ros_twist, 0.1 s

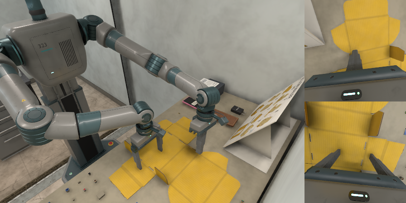R 648 37 15, 4 0 -100, -5 -100 0, 120. L 810 186 47, 6 -19 -98, -6 -98 18, 0. Base. Camera 1050 -301 715, -58 56 -60, 73 68 -8

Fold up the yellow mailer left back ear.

right_twist: {linear: {x: 0.000, y: 0.000, z: 0.000}, angular: {x: 0.00, y: 0.00, z: 0.00}}
right_gripper: {position: 0.120}
left_twist: {linear: {x: -0.055, y: 0.040, z: -0.045}, angular: {x: 0.42, y: -0.16, z: -0.01}}
left_gripper: {position: 0.000}
cmd_vel: {linear: {x: 0.000, y: 0.000}, angular: {z: 0.00}}
